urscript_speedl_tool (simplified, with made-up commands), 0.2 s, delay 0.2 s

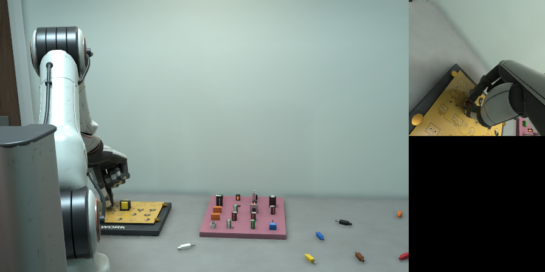R -306 536 1451, 23 97 -5, 6 3 100, 0, tips 30 50 178, 31 82 177, 8 57 91, -14 54 83, -30 53 77. Base. Camera 593, -1 23 97, 100 3 0

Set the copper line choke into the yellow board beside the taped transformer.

speedl(in_tool([-0.001, 0.003, 0.001, 0.01, 0.06, -0.02]), a=5)
rq_move(254)
set_thumb([0.000, 0.000, 0.000])
set_index([0.000, 0.000, 0.000])
set_middle([0.000, 0.000, 0.000])
set_ring([0.000, 0.000, 0.000])
set_little([0.000, 0.000, 0.000])
set_base([0.000, 0.000, 0.00])
